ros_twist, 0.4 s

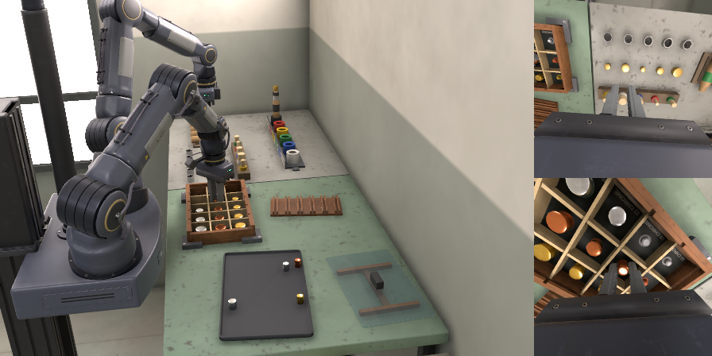R 327 260 35, 0 0 -100, -71 71 0, 18. L 323 518 185, 0 0 -100, 0 100 0, 14. Base. Camera 291 -1314 840, 11 90 -43, 99 -13 -3

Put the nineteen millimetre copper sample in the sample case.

right_twist: {linear: {x: 0.000, y: 0.000, z: 0.000}, angular: {x: 0.00, y: 0.00, z: 0.00}}
right_gripper: {position: 0.033}
left_twist: {linear: {x: 0.000, y: 0.000, z: 0.000}, angular: {x: 0.00, y: 0.00, z: 0.00}}
left_gripper: {position: 0.014}
cmd_vel: {linear: {x: 0.000, y: 0.000}, angular: {z: 0.000}}
